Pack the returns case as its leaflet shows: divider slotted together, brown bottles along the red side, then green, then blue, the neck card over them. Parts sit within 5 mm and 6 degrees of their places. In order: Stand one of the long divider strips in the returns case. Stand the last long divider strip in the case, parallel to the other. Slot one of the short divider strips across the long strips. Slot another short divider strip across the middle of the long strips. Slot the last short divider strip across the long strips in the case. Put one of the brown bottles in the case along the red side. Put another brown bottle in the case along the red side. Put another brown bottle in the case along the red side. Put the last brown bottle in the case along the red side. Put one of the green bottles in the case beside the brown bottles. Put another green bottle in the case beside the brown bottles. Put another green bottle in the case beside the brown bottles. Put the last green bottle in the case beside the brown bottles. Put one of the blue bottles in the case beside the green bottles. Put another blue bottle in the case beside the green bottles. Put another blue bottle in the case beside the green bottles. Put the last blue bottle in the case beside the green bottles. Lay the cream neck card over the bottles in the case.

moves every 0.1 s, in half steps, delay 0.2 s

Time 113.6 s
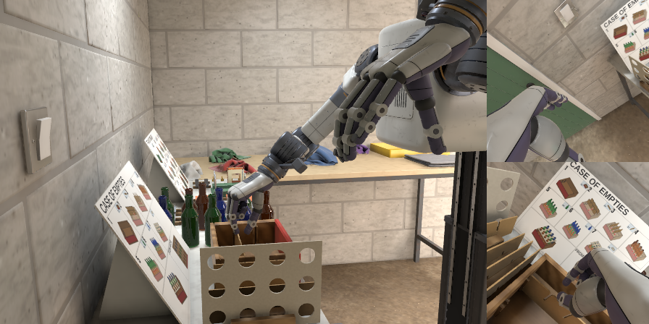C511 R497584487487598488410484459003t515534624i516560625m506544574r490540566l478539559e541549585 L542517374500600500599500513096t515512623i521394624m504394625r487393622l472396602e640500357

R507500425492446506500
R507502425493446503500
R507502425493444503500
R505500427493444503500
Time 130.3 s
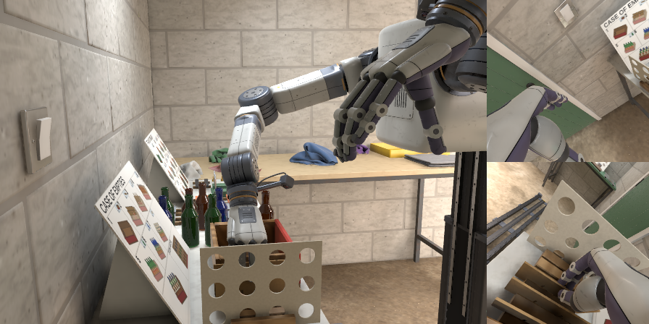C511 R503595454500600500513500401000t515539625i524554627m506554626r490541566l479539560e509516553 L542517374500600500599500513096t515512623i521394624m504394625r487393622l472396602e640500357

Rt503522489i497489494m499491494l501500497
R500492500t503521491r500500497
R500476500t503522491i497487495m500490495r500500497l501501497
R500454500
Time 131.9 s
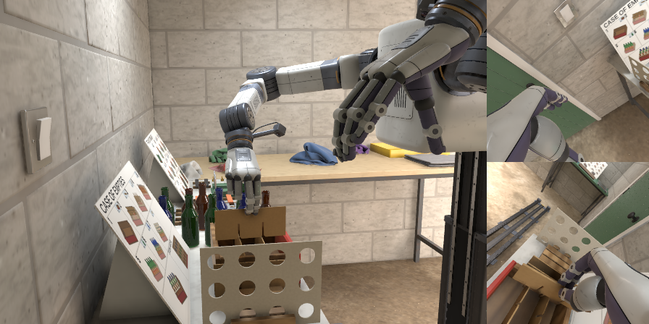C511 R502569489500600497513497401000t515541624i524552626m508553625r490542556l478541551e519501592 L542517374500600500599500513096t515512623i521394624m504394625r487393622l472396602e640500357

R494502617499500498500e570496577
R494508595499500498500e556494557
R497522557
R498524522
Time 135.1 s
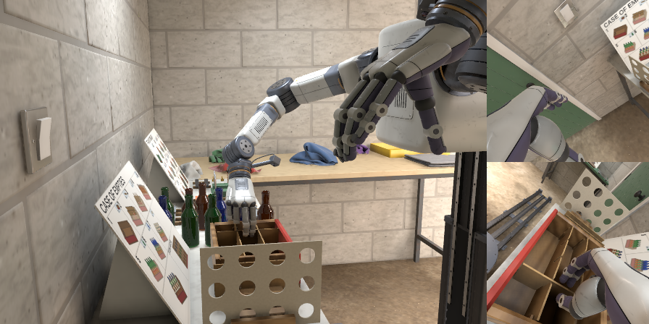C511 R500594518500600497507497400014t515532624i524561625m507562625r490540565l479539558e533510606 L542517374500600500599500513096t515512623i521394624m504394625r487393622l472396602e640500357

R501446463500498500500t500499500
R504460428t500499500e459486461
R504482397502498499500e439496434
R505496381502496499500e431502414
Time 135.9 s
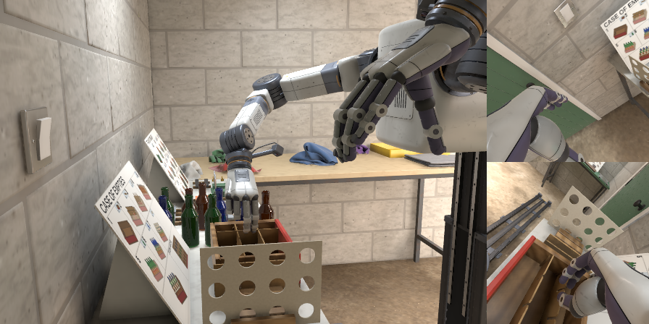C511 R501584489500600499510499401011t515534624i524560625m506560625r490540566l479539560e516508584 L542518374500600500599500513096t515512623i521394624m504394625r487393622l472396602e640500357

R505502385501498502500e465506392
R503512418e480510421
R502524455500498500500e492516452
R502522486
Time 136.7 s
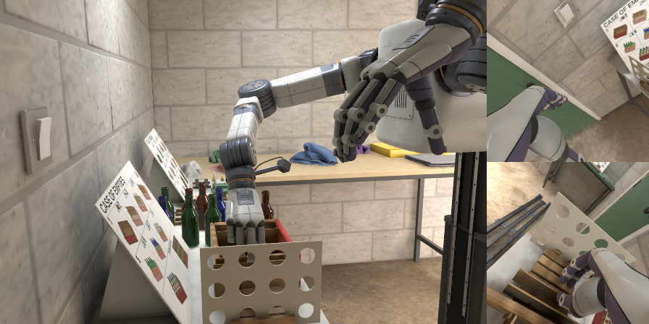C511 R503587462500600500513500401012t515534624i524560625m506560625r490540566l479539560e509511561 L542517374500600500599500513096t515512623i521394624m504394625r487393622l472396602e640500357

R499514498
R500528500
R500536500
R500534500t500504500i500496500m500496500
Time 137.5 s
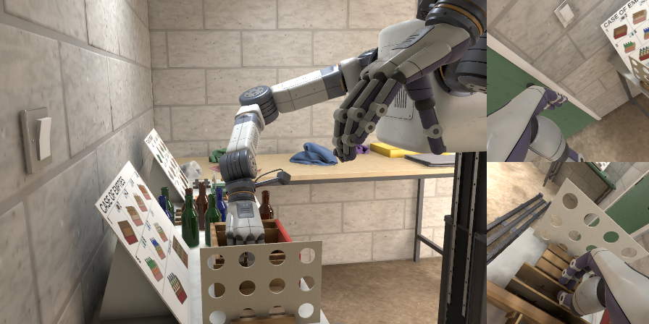C511 R503595461500600500513500401005t515537624i524556625m506557625r490540566l479539560e510516560 L542517374500600500599500513096t515512623i521394624m504394625r487393622l472396602e640500357

Rt500501500m500498500
Rt501508497i499497498m500498498r500500499l500500499
Rt502516494i498494497m500495496r500500497l500500497
R500490500t502521491i497492496m500492495
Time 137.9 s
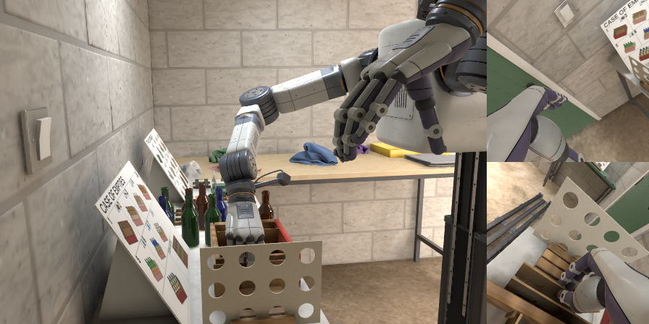C511 R502595461500600500513500401001t515537625i524553626m506553626r490540566l479539560e510516560 L542517374500600500599500513096t515512623i521394624m504394625r487393622l472396602e640500357

R500474500i497491496r500500497l501500497
R500450500i498490496m499491496r500500497l501501498
R500428500l501501498e490456510
R501412504i498490496r500500497l500500498e491446518
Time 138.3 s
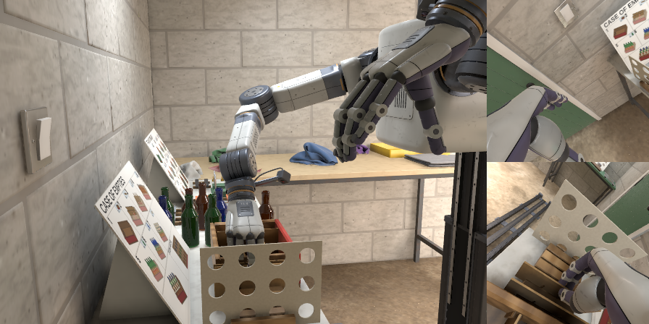C511 R502593461500600500513500401000t515541623i523553625m507553624r490540563l479539557e510515560 L542517374500600500599500513096t515512623i521394624m504394625r487393622l472396602e640500357

R500402510e493440523
R500416538r500501497l500500498
R498450581497502500500
R497482615496502498500
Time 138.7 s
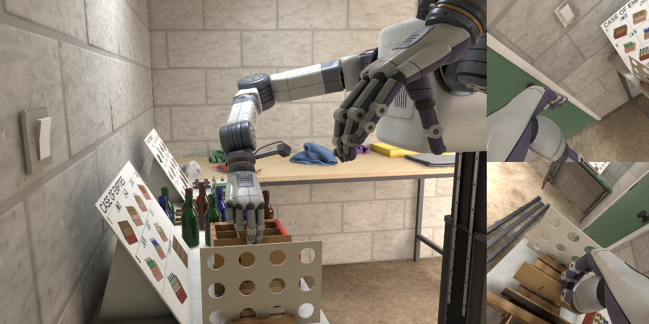C511 R502575462500600500513500401000t515541623i524553625m507553625r490540560l479540554e508505564 L542517374500600500599500513096t515512623i521394624m504394625r487393622l472396602e640500357

R497496631496500498500r500501498l500501499e552500620
R499502629496498498500e561498615
R499504624496500498500e568496607
R499510598t502518493r499501499l500501499
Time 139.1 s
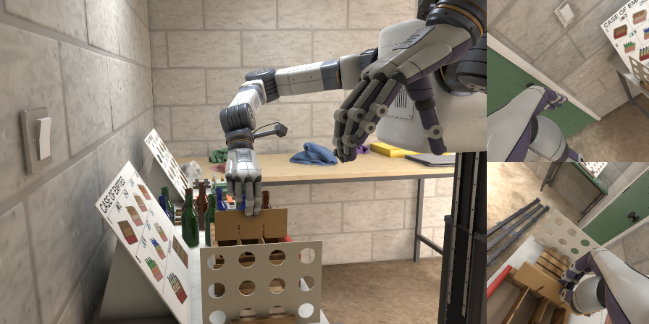C511 R502569486500600497512497401000t515541623i523553625m507553625r490542557l479541552e518501590 L542517374500600500599500513096t515512623i521394624m504394625r487393622l472396602e640500357

R499522562499500498500
R500524528
R498514510
hold
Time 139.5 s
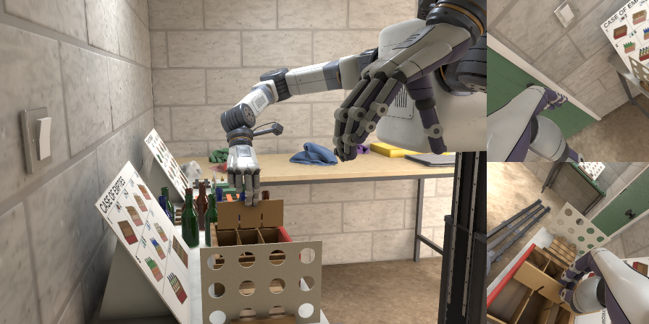C511 R502571503501600495512495401000t515540624i523553625m507553625r490542556l478542551e527502601 L542517374500600500599500513096t515512623i521394624m504394625r487393622l472396602e640500357

hold
R502500499
hold
R500510500497500500500
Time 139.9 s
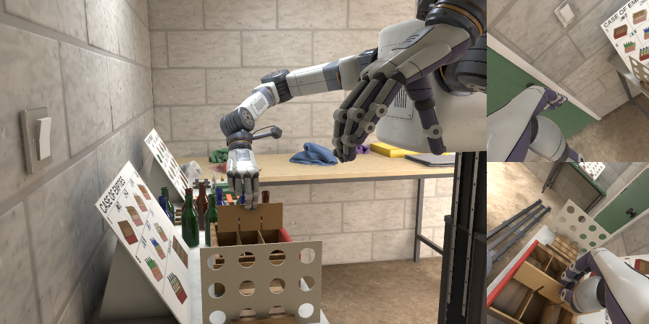C511 R502573504501600495512495401000t515540624i523553625m507553625r490543556l478542551e527503602 L542517374500600500599500513096t515512623i521394624m504394625r487393622l472396602e640500357

R500520500494498499500
R500528500
R500530500
R500532500
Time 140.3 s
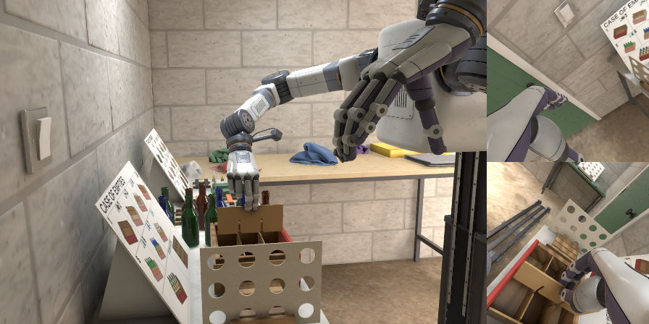C511 R502575504501600493513493401000t515540624i523553625m507553625r490543556l478542551e528505602 L542517374500600500599500513096t515512623i521394624m504394625r487393622l472396602e640500357

R500534500
R500536500
R500538500
R500544500e497518490
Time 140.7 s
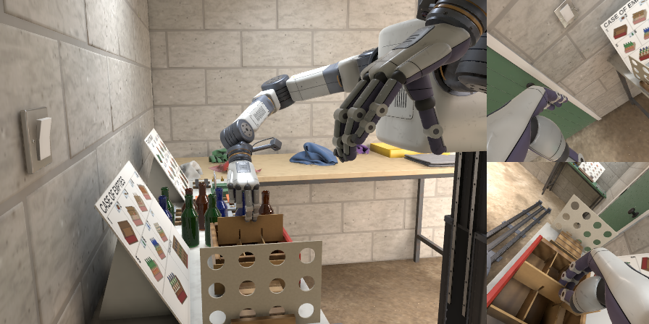C511 R502582504501600493513492401000t515540624i523553625m507553625r490543556l478542551e528509600 L542517374500600500599500513096t515512623i521394624m504394625r487393622l472396602e640500357

R500546500e497518490
R500540500e498516491
R500532500t502514495i498493497m499493496
R500518500t501505498i500498499m500497499
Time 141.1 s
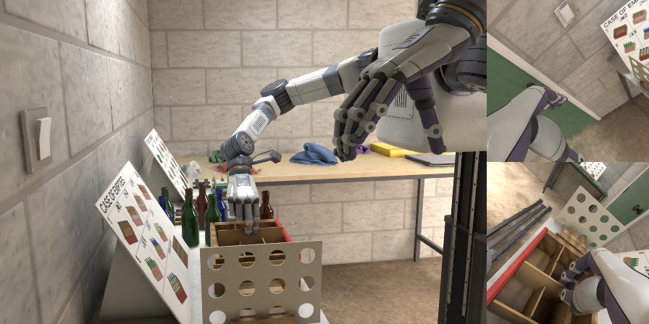C511 R502591504501600493513492401000t515540624i523553625m507553625r490543556l478542551e527513598 L542517374500600500599500513096t515512623i521394624m504394625r487393622l472396602e640500357

Rt500499500i500501500m500501500
Rt500497500i500503500m500503500
R500500500t500495500i500505500m500505500
Rt500492500i500507500m500508500r500500503l501498502
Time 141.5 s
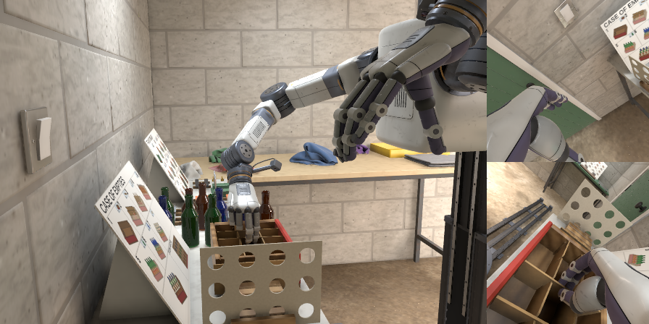C511 R502594504501600493513492401001t515539624i524555625m507554625r490543556l478542551e527514598 L542517374500600500599500513096t515512623i521394624m504394625r487393622l472396602e640499357

Rt500495500m500506500r500499504l501497503
Rr500498507l500498505
R500490500t500501500i500499500m500499500r500500504l500499504
R500470500r500500504
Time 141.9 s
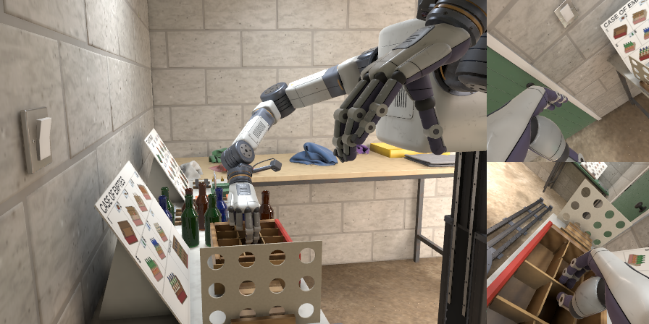C511 R502594504501600493513492401015t515532624i524562625m507562625r490542559l479539554e527514598 L542517374500600500599500513096t515512623i521394624m504394625r487393622l472396602e640499357

R500454484r500500502l501500502
R500446459504500502500r500500502
R500456423508500501500r500500502l501500502e448472442
R499476390514500502500e431474407
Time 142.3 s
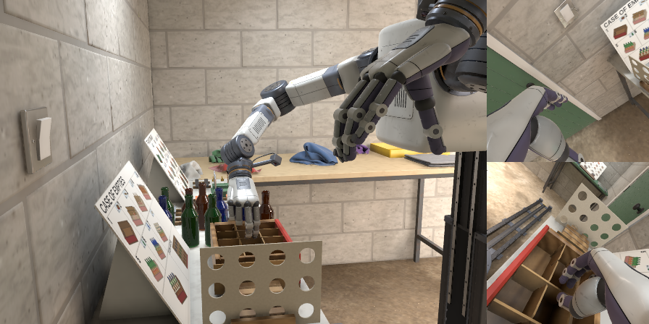C511 R502588502501600493513493401012t515533624i524560625m507561625r490541564l479539557e525511597 L542517374500600500599500513096t515512623i521394624m504394625r487393622l472396602e640499357

R498494373514500502500r500499501e429486380
R500500369514500502500l500500501
R502508393512502503500
R501520435507502502500
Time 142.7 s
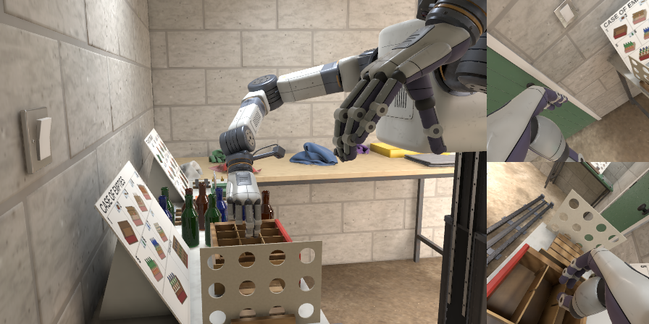C511 R501584480500600502513502401012t515533624i524560625m507560625r490541566l479539559e512507574 L542517374500600500599500513096t515512623i521394624m504394625r487393622l472396602e640499357

R500524474
R499514496500500500500
R500504500
hold
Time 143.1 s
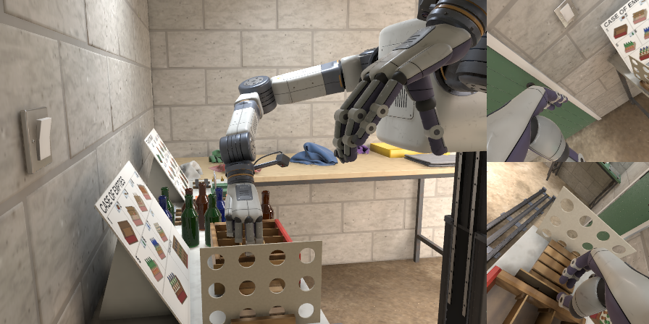C511 R502587468499600507512507401012t515533624i524560625m507560625r490540566l479539560e509509564 L542518374500600500599500513096t515512623i521394624m504394625r487393622l472396602e640499357

hold
R500514500
R498528501
R498536501501498502500
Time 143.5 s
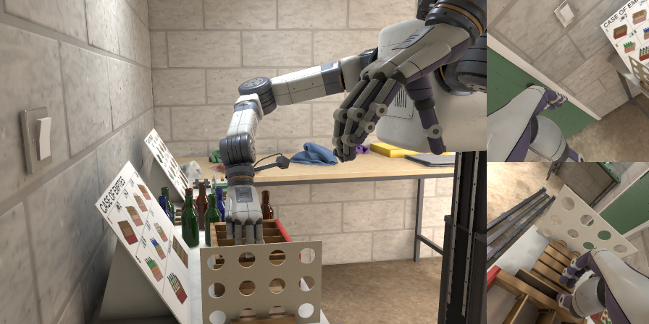C511 R502587468499600507512507401012t515533624i524560625m507560625r490540566l479539560e509510564 L542518374500600500599500513096t515512623i521394624m504394625r487393622l472396602e640499357

R500532500t500504500i500495500m500496500
R501524502
R500514503i500495500m500495500
Rt500496501i500495500m500495500e497496497
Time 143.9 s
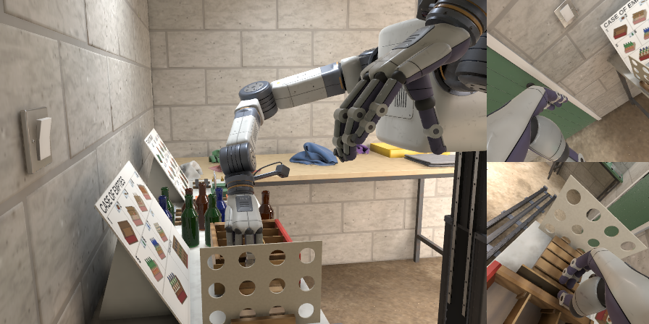C511 R502594468499600507513507401005t515538623i524558626m507559625r490540566l479539560e510514562 L542517374500600500599500513096t515512623i521394624m504394625r487393622l472396602e640499357

Ri500498500m500495500
Rt500497501m499500500
Rt500506498i499496498m499498498r500500499l500501499
Rt501514495i498492497m499494496r500500497l501500497
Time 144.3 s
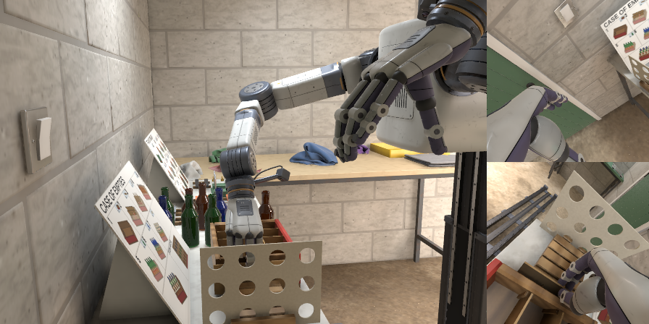C511 R502594468499600507513507401000t516539623i524554626m507554626r490540566l479539560e509513562 L542518374500600500599500513096t515512623i521394624m504394625r487393622l472396602e640500357

R498502501t502518493i498490496m500491495l501500497
R499502496r500500497l501501497
R501494494i497489496r500500497l501500497
R502478496i497490496l500500498
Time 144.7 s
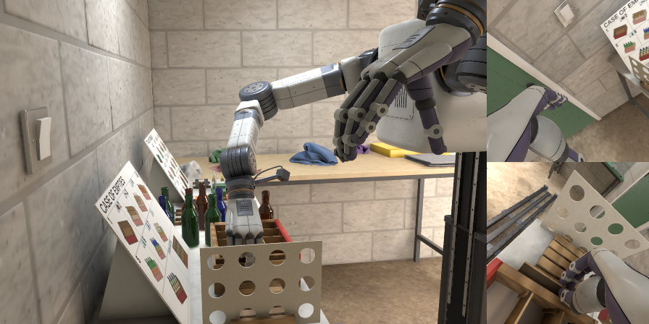C511 R502595468499600507513507401000t515541623i524554625m506554625r490540564l479539557e509513562 L542517374500600500599500513096t515512623i521394624m504394625r487393622l472396602e640500357

R500456497r500500497l500500498
R499436498
R500420500r500501497l500501498
R501410502e494448515
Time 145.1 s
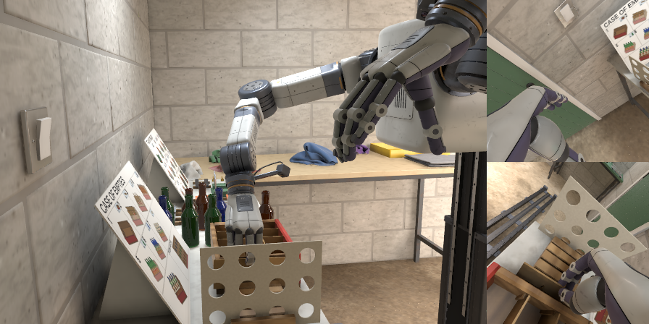C511 R502589467499600507513507401000t516540623i524553625m507553624r490540560l479540554e509509563 L542517374500600500599500513096t515512623i521394624m504394625r487393622l472396602e640500357

R503416523496500498500e502448537
R504438559490500498500r500501498l500501499e520472579
R505466593488502497500e538494608
R508490609485500497500e553508617
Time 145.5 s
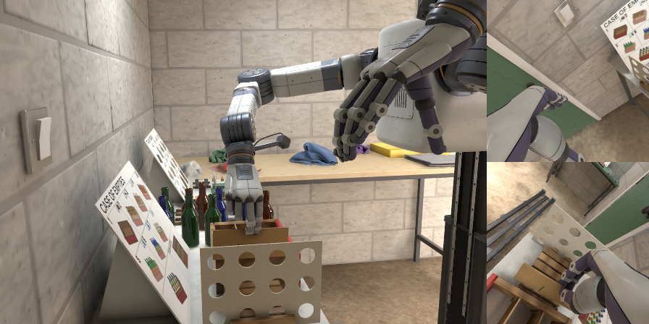C511 R502572470499600505513506401000t516540623i524553625m507553624r490541558l478540552e510500572 L542518374500600500599500513096t515512623i521394624m504394625r487393622l472396602e640500357

R509508591486500498500r499501499l500501499
R504522553492500499500
R501522520
R500514503
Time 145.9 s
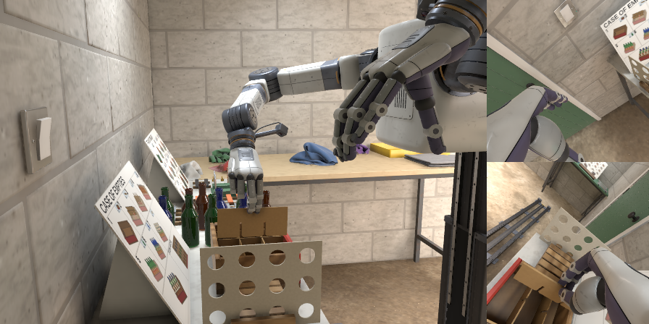C511 R504570489500600495512495401000t516540623i524553625m507553624r490542556l478542551e519502591 L542517375500600500599500513096t515512623i521394624m504394625r487393622l472396602e640500357

hold
hold
hold
hold
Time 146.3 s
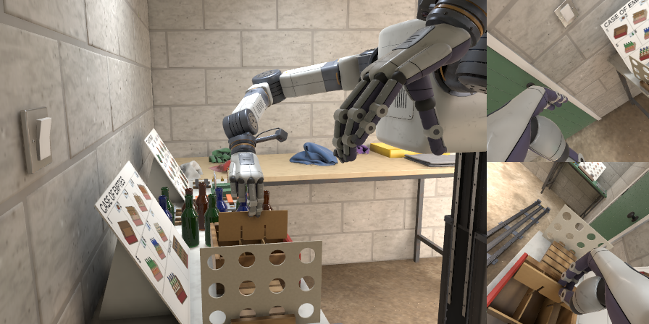C511 R504573490500600495513495401000t516540623i524553625m507553624r489542556l478542551e520503592 L542518374500600500599500513096t515512623i521394624m504394625r487393622l472396602e640500357

R499510498500502497500
R499520498501504494500
R500528500
R500528500
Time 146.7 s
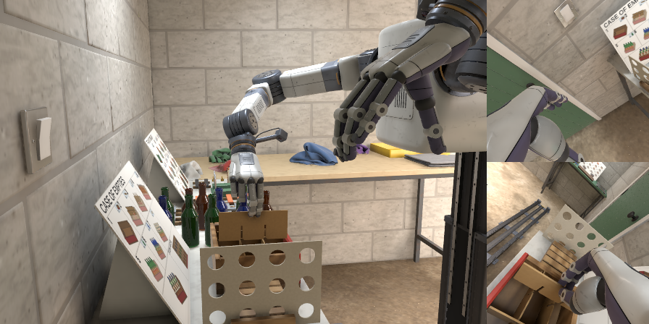C511 R504574490501600495512495401000t516540623i524553625m507553624r489542556l478542551e519504591 L542517374500600500599500513096t515512623i521394624m504394625r487393622l472396602e640500357

R500530500
R500534500
R500538500
R500538500
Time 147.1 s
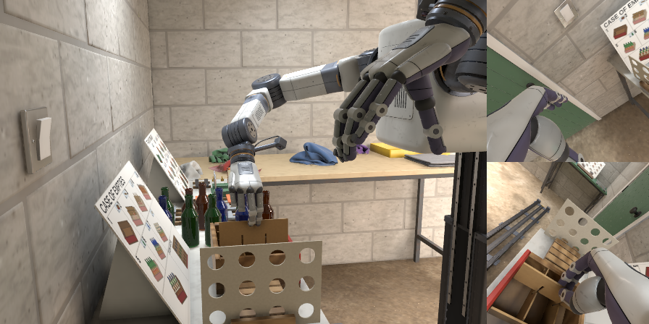C511 R504580490502600495511495401000t516540623i524553625m507553624r489542556l478542551e520508590 L542517374500600500599500513096t515512623i521394624m504394625r487393622l472396602e640500357

R500544500e498518488
R500546500e498518488
R501540502
R500530500t501513495i498493497m499494498
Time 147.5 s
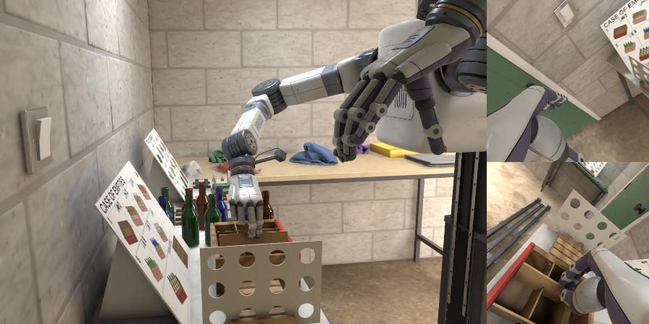C511 R504588490503600495511495401000t516540623i524553625m507553624r489542556l478542551e519512588 L542517374500600500599500513096t515512623i521394624m504394625r487393622l472396602e640500357

R500518500t500505498i499498499m500498499
R500508500t500499500i500501500m500501500
Rt500497500i500503500m500503499
R500500500t500495500i500504500m500505500
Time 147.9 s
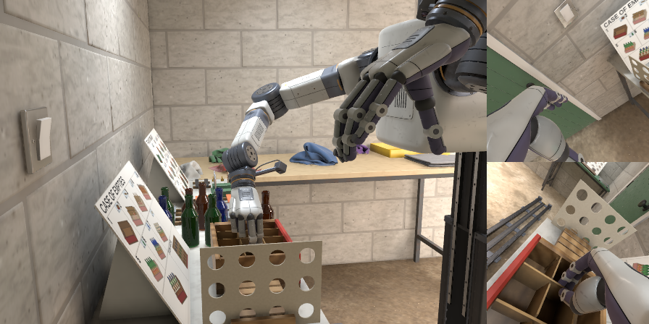C511 R504594490502600495511495401000t515540623i523554626m507554625r489542556l478542551e520515587 L542517374500600500599500513096t515512623i521394624m504394625r487393622l472396602e640500357

Rt500492501i500508500m500507500r500500503l501498503
Rt500495501i500506500r500499504l500499503
Rt500497501m499503501r501498507l500499504
R500488500t500492501i500508500m499508501r500500504l500499502
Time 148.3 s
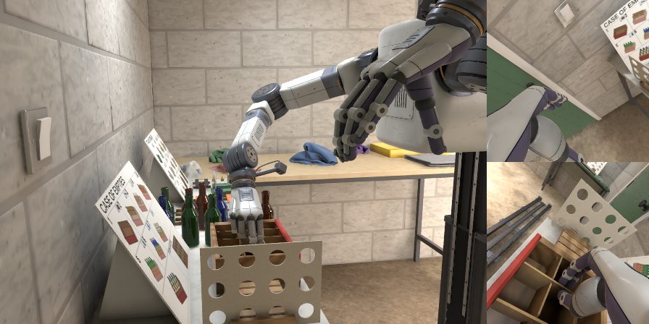C511 R504594490502600495511495401009t515535623i523559626m507559625r489542556l478542551e520515587 L542517374500600500599500513096t515512623i521394624m504394625r487393622l472396602e640500357

R501470502r500500504l501498504
R502440512r500500502
R504408527r500500502l501499503e511446540
R509400552r500500502
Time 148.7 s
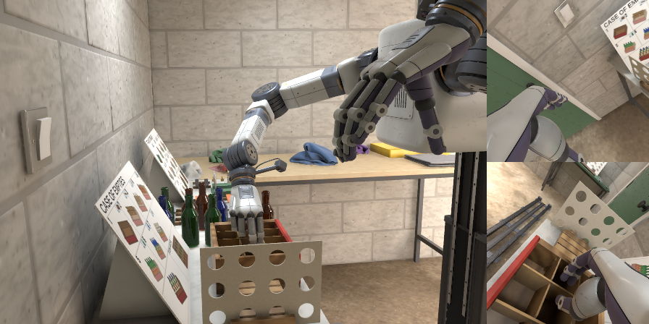C511 R504590490502600495511495401027t515526625i523568625m506568626r490541563l478539557e520511590 L542517374500600500599500513096t515512623i521394624m504394625r487393622l472396602e640500357

R514416584503498500500l500500502
R519446610503498500500r500499501
R522472623
R524492629502500499500e596478585
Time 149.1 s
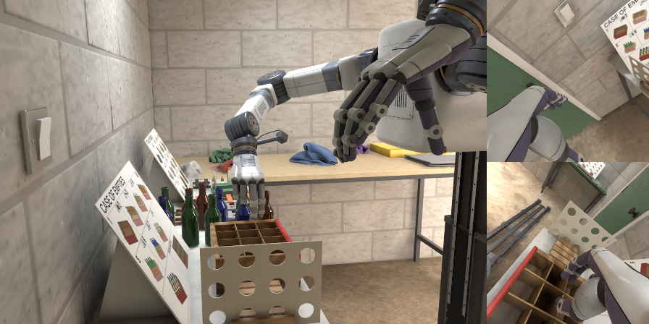C511 R506572503501600496511496401030t515525625i523569626m506569626r490541566l479539559e530501605 L542518374500600500599500513096t515512623i521394624m504394625r487393622l472396602e640500357

R522500633503498500500
R521500629
R522500626503498500500
R519502610
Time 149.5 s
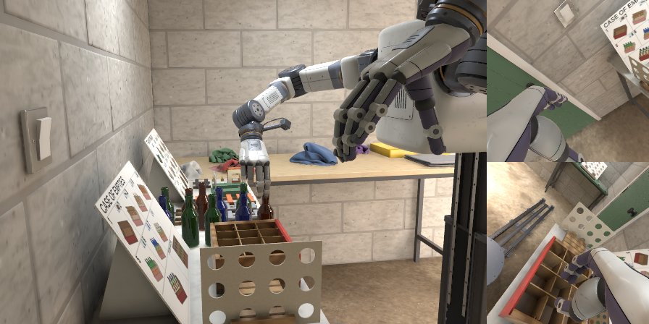C511 R510569530500600497512497401030t515525625i523569626m506569626r490540566l478539560e551498621 L542517374500600500599500513096t515512623i521394624m504394625r487393622l472396602e640500357

R514502581
R508502548
hold
hold
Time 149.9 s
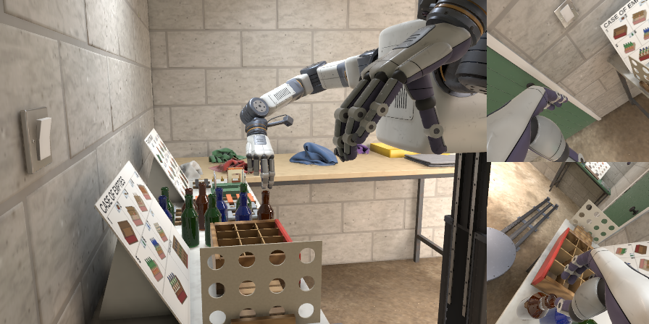C511 R514569550500600497513497401030t515525625i523569626m506569626r490540566l478539560e565495627 L542517374500600500599500513096t515512623i521394624m504394625r487393622l472396602e640500357

hold
hold
R500510503
R498520501501500502500
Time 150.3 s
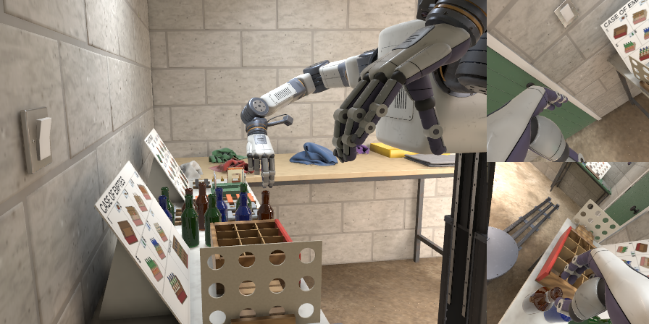C511 R514570551500600498513498401030t515525625i523569626m506569626r490540566l478539560e565495627 L542518374500600500599500513096t515512623i521394624m504394625r487393622l472396602e640500357

R498532501
R497536500t500506500i500495500m500494500
R498534501
R498526501t500506500i500494500m500494500
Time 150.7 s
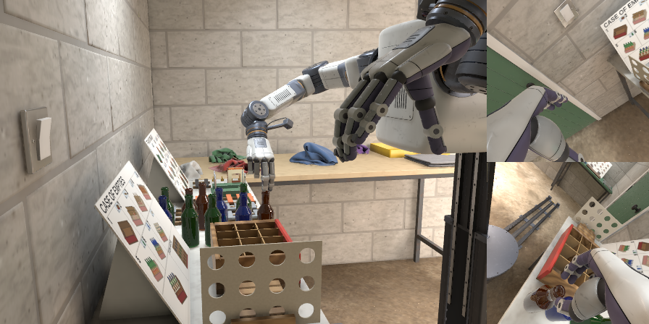C511 R514574552500600498513498401029t515525625i523569626m506569626r490540566l478539560e563497626 L542517374500600500599500513096t515512623i521394624m504394625r487393622l472396602e640500357

R501516502t500506500i500494500m500494500
Rt500501500i500497500m500499500
R500504500t501511497i499496499m500495498r500500499l501501499
R500504500t502521493i499492497m500491496r500500497l501500497
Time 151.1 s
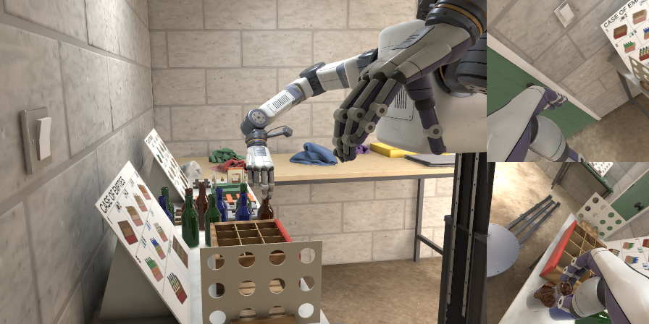C511 R514579552500600498513498401018t515530625i524563626m506563626r490540566l478539560e562497626 L542517374500600500599500513096t515512623i521394624m504394625r487393622l472396602e640500357

Rt503528489i498488495m499488494l501500497
Rt503526489r500500497l501500497
Rt503526490i498486495m499487494r500500497l501501497
R500492500
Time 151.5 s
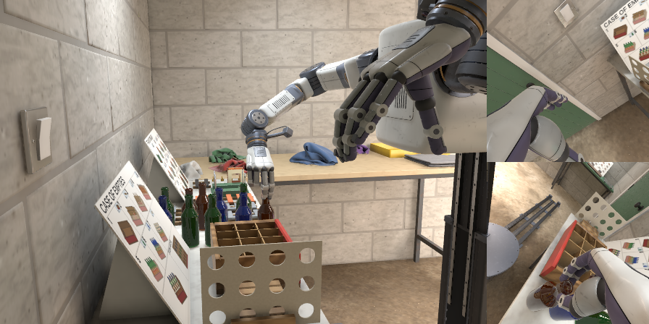C511 R514579552500600498513498401016t515532624i524563625m506562625r490540563l479539557e562498626 L542517374500600500599500513096t515512623i521394624m504394625r487393622l472396602e640500357

R500476500r500500497l500500498
R499446496l500500498
R502414486r500501497l500500498
R502394470e505478503
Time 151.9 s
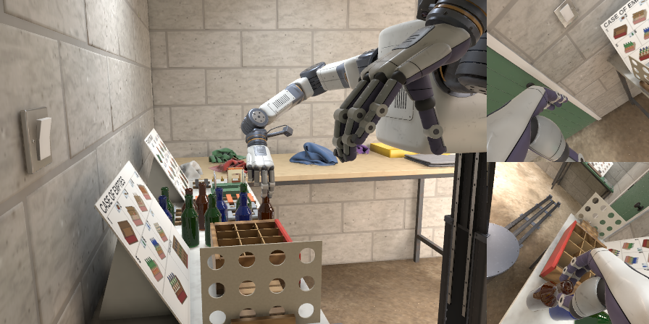C511 R514577552500600498513498401015t515532624i524563625m505562625r490540560l479540554e563497626 L542518374500600500599500513096t515512623i521394624m504394625r487393622l472396602e640500357

R504392451r500501498l500501498e488480497
R506404431
R507422413
R505442398r499501499l500501499
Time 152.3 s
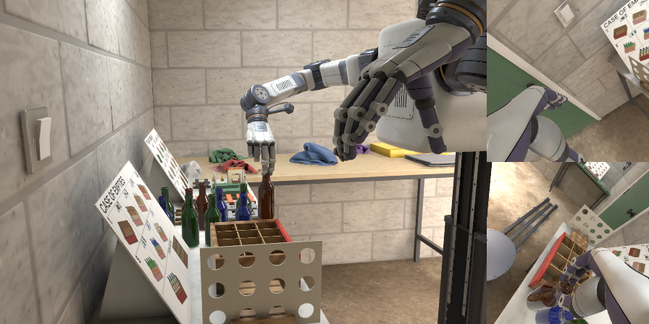C511 R514555544499600498512499401015t515532624i524563625m505562625r490541557l479540552e562493626 L542517374500600500599500513096t515512623i521394624m504394625r487393622l472396602e640500357

R505458388
R509470380e399490445
R509476380t502526490r500502499e399484432
R509480380e402484425
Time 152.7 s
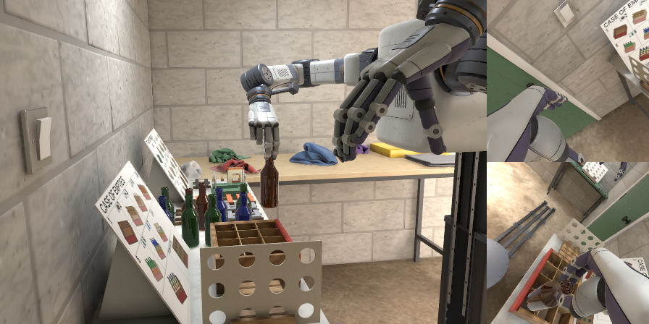C511 R516544523500600499513499401015t515532624i524563625m505562625r490542556l478541551e545492617 L542517374500600500599500513096t515512623i521394624m504394625r487393622l472396602e640500357

R509480380e406482414
R510494387
R509518396
R506536424
